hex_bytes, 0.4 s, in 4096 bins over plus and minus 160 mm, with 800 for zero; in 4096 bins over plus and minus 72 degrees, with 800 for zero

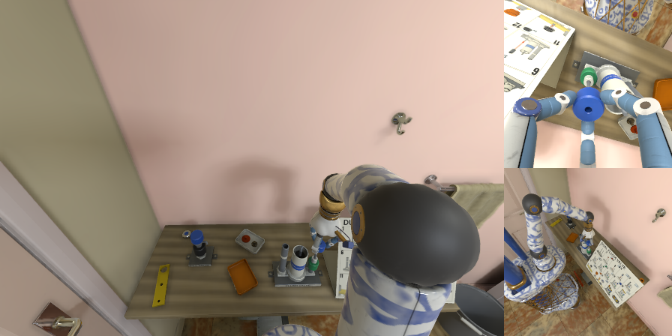R 233 575 394, 1 100 0, -99 1 16, 32, tips 0 -24 146, 22 12 146, -20 11 146. Base. Camera 775, 0 55 83, 100 0 0

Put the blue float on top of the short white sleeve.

7FF80687A800800800DFD800800800800800800800800800800800800
